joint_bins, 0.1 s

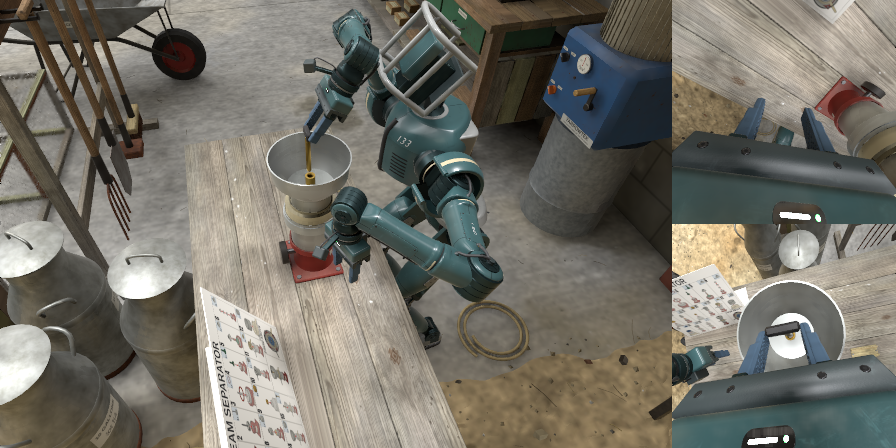R joints 148 -7 -92 68 -65 94 -105, 386 112 1199, 55 0 -84, 0 -100 0, 44. L joints 119 75 -93 110 -74 111 -123, 370 371 990, 1 0 -100, 34 -94 1, 52. Torso joints 260. Base. Camera 563 994 1854, -18 -65 -74, -97 25 1

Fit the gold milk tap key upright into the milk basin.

127 129 127 132 127 126 131 82 128 128 128 128 128 128 128 121 128 128 128 128
